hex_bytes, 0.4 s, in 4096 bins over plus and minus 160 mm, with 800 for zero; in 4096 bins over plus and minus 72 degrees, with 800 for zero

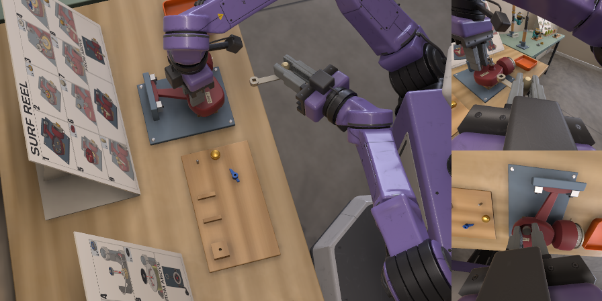R -95 1232 696, -1 100 0, -50 0 86, 21. L 84 1175 718, -69 17 70, 71 0 70, 16. Base. Camera 1321, -2 91 42, 100 3 0

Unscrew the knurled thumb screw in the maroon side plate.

7FF8007FC80080181BC7F800800800800800800FFF800800800
